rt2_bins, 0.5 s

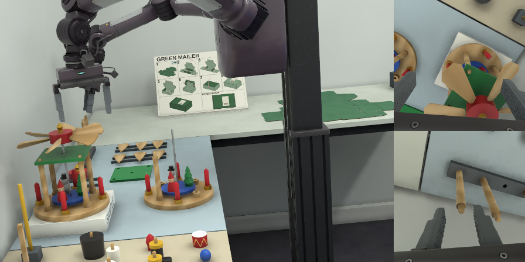R 628 -472 173, 24 10 -97, -39 92 0, 36. L 505 269 321, 0 0 -100, 93 36 0, 110. Base. Camera 234 1754 649, -1 -96 -26, -100 3 -9

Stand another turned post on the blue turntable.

0 129 130 119 128 128 128 172 128 128 128 128 128 128 0 128 128 128
